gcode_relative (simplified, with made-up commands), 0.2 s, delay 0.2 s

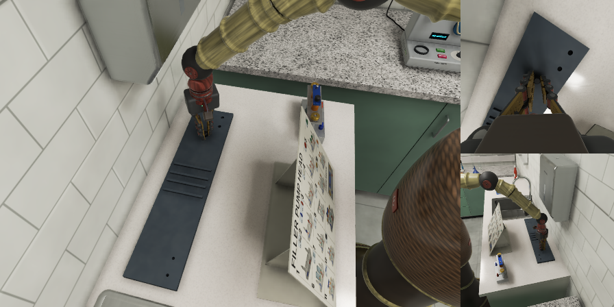R 777 -93 38, 4 -5 -100, -79 -61 0, 14. Base. Camera 480 479 779, 21 -56 -81, -94 -33 -1

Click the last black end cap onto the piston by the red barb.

G91 G1 X-9.2 Y-5.6 Z14.8 A0.0 B-0.2 C-0.5 S6.8
